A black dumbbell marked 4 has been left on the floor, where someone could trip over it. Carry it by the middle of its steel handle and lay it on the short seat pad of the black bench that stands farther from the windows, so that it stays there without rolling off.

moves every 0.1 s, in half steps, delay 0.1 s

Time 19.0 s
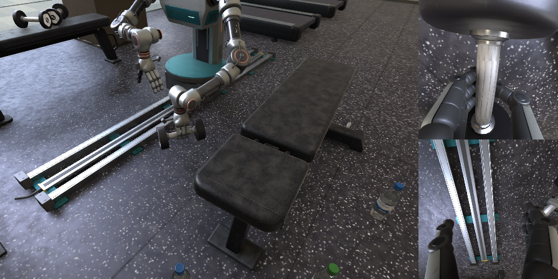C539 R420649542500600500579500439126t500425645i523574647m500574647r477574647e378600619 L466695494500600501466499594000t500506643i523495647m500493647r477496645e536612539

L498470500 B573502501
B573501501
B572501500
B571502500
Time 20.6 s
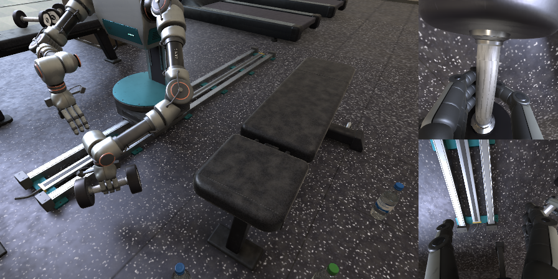C539 R358649457500600501580500440126t500425645i523574647m500574647r477574647e315600532 L404695410500600500465500594000t500506643i523495647m500493647r477496645e473612453

B517500500
B511500500
hold
hold
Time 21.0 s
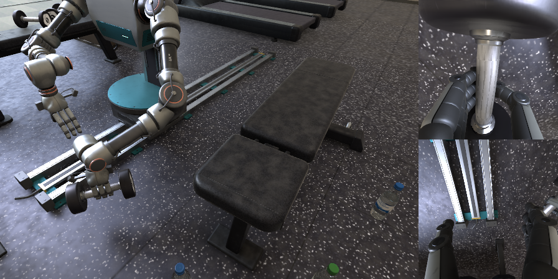C539 R354649452500600501580500440126t500425645i523574647m500574647r477574647e310600525 L400695404500600500465500594000t500506643i523495647m500493647r477496645e468613446

hold
hold
hold
L506464499
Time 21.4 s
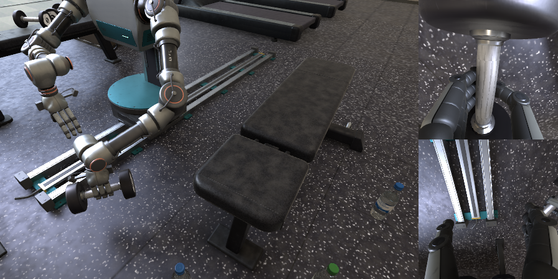C539 R354649452500600500580500440126t500425645i523574647m500574647r477574647e310600525 L400695404500600500465500594000t500506643i523495647m500493647r477496645e468613446

L512456498
L523444493
L534434491
L548418487498496502500
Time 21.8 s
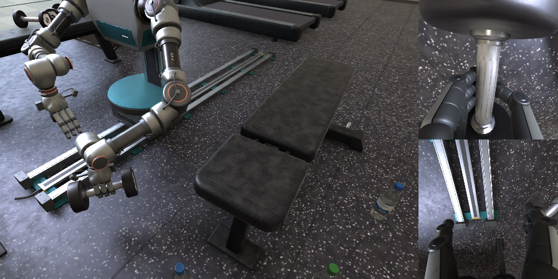C539 R354649452500600500580500440126t500425645i523574647m500574647r477574647e310600525 L404691404500600500465500594000t500506643i523495647m500493647r477496645e472611446

L559404484498494502500
L567394481498494500500
L571420484500492500500
L573422482500488500500
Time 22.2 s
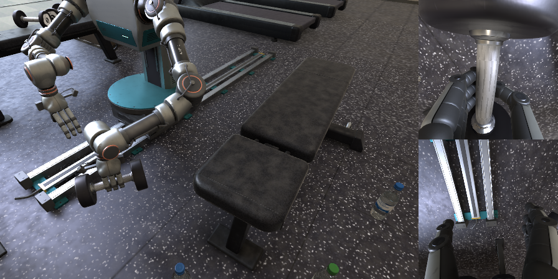C539 R354649452500600500580500440126t500425645i523574647m500574647r477574647e310600525 L417677400500600499462501592000t500506643i523495647m500493647r477496645e484603445

L575410484500488500500
L571388480498486502500
L571388482498484500500
L571396482498484500500
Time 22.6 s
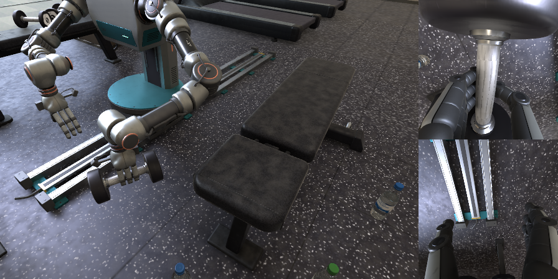C539 R354649452500600500580500440126t500425645i523574647m500574647r477574647e310600525 L433663397500600500453500588000t500506643i523495647m500493647r477496645e498593445

L573396482498484500500
L573392482498482500500
L573390482498482500500
L571392482498482500500
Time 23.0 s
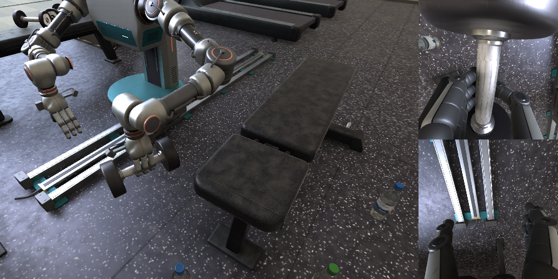C539 R354649452500600500580500440126t500425645i523574647m500574647r477574647e310600525 L449646393500600501442500581000t500506643i523495647m500493647r477496645e509580448

L571394482498482500500
L573394482498482500500
L575394482496482499500
L577368483496482501500
